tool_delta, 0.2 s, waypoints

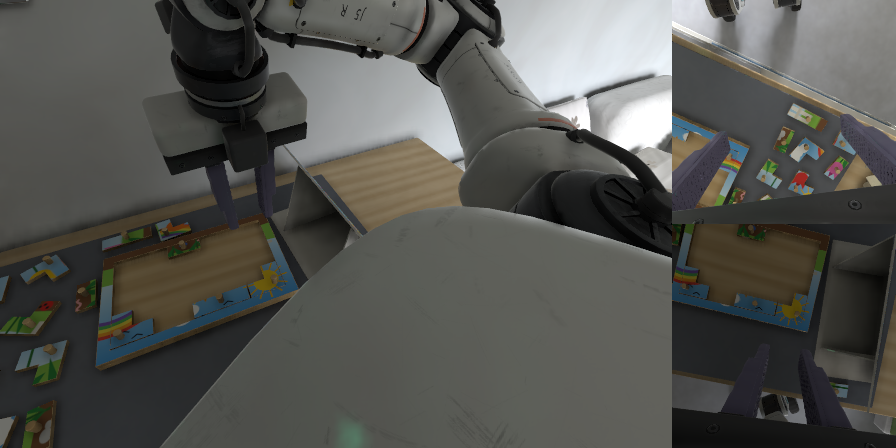R -112 269 299, -13 97 21, 87 0 50, 34. L -351 273 43, 0 100 0, -51 0 -86, 128. Base. Head -60 44. Camera 574, 0 70 72, 100 0 0

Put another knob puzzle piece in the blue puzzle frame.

R500500500500500500500 L500500500500500500500 B500500425
